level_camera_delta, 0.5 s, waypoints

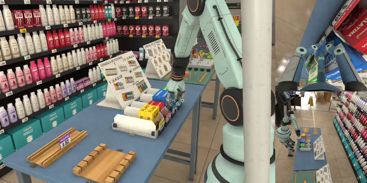R 174 492 1115, -6 99 16, -90 -12 42, 1, tips 0 -11 147, 6 5 146, -6 4 146. Base. Camera 565, -1 35 94, 100 3 0

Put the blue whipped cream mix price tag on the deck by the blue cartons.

R500515507495500517499t500511495i490494493m510493493 B500500500
